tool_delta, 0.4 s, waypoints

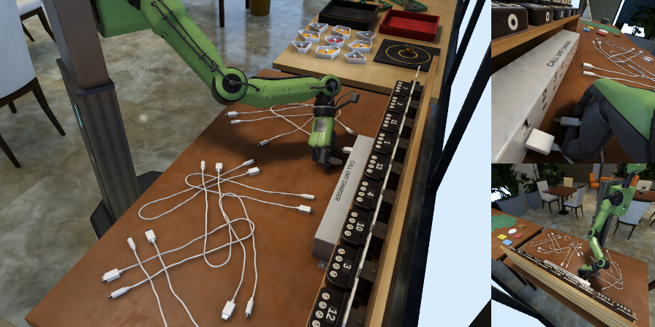R 255 736 857, 30 94 -18, -51 0 -86, 13, tips 18 27 106, 17 67 108, 6 43 74, -10 40 66. Base. Camera 1536, 0 65 76, 100 -1 0

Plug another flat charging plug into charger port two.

R499501501499500500495t500505500i501495500m500500500r500500500 B500500500
